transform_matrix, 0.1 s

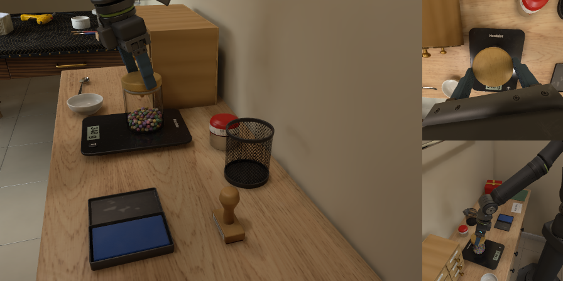R 546 -118 134, 22 -13 -97, -50 -87 0, 78. Camera -2 -553 376, 78 39 -49, 46 -89 2
matrix: 0.838 -0.498 0.221 0.546 -0.481 -0.867 -0.129 -0.118 0.256 0.002 -0.967 0.134; gripper: 0.078

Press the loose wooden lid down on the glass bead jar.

matrix: 0.838 -0.499 0.221 0.546 -0.481 -0.867 -0.129 -0.118 0.256 0.002 -0.967 0.132; gripper: 0.098
